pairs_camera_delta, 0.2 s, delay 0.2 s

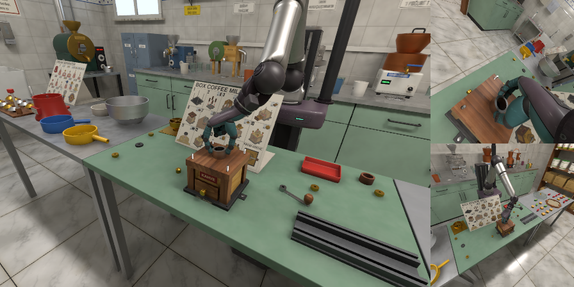R 13 17 587, -2 90 44, -96 -14 23, 35, tips 15 23 124, 24 73 125, 6 73 125, -10 43 56, -22 42 51. Base. Camera 419, 4 -89 -45

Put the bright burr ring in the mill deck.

position x=+0 y=+8 z=+3 rotation rx=-0.1 ry=-0.2 rz=+0.4 grip=-15 thumb thumb_x=+1 thumb_y=+12 thumb_z=-3 index index_x=-1 index_y=-6 index_z=-1 middle middle_x=+0 middle_y=-5 middle_z=-2 ring ring_x=-1 ring_y=+0 ring_z=+0 little little_x=+0 little_y=+0 little_z=+0 | base forward=+0 left=+0 turn_left=+0.0
